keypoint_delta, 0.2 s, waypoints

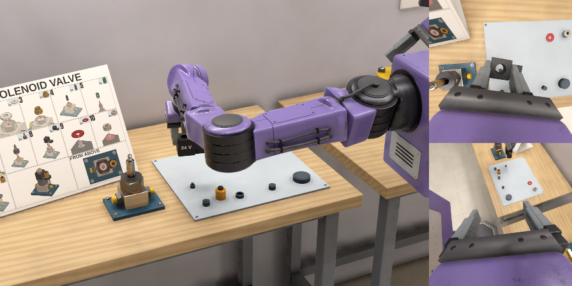R 420 610 1548, -74 67 -5, -18 -13 97, 94. L -86 795 1568, -7 89 45, 99 0 16, 42. Base. Camera 1782, -1 46 89, 100 2 0

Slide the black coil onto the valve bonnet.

R500500500501499500501499500 L419443443471500505488501486 B500500500
